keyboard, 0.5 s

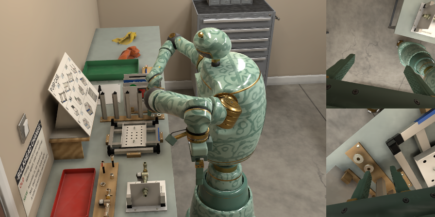R -97 1120 1803, -11 99 3, -33 -1 -94, 42. L 85 801 939, 0 100 0, -5 0 100, 110. Base. Camera 1187, -1 52 85, 100 3 0

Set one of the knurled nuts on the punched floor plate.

R> d8 f3 w26 i1 q8 j3
